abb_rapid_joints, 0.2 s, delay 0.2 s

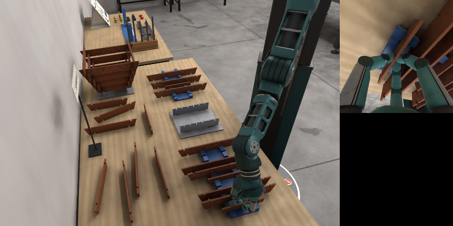R joints 15 30 31 38 -44 107, 522 -78 40, -8 -6 -99, -82 -56 10, 0, tips 0 -13 152, 5 3 151, -5 3 151. Torso joints 834. Base. Camera 1071 -113 851, -73 -29 -62, -34 94 -5
MoveAbsJ [14.5,30.4,31.1,37.6,-44.1,107.4], vmax, fine, tool0;
g_MoveTo 0.4;
Set_thumb [0.0,-13.4,152.3];
Set_index [5.3,3.0,151.4];
Set_middle [-5.3,3.0,151.3];
Set_torso [834.4];
Set_base [0.0,0.0,0.0];

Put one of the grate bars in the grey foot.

MoveAbsJ [16.4,19.2,63.1,28.4,-60.9,123.1], vmax, fine, tool0;
g_MoveTo 28.2;
Set_thumb [0.0,12.7,136.0];
Set_index [-23.4,-13.2,125.1];
Set_middle [23.3,-13.1,125.0];
Set_base [0.1,0.0,0.0];
